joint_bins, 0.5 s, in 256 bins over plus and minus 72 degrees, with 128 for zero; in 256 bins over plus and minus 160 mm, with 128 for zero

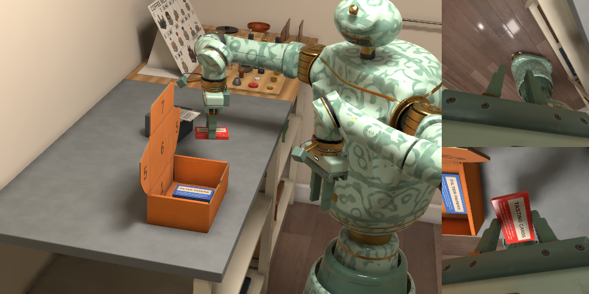R joints 101 51 -77 121 142 -128 137, 427 -214 988, -1 -2 -100, -34 -94 3, 54. L joints 113 65 -84 131 146 -123 109, 383 263 1011, 1 0 -100, -1 -100 0, 34. Torso joints 256. Base. Camera 1220 1412 1781, -41 -81 -42, -90 43 5

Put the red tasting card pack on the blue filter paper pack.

132 88 120 87 116 131 147 112 128 128 128 128 128 128 128 78 128 128 128 128
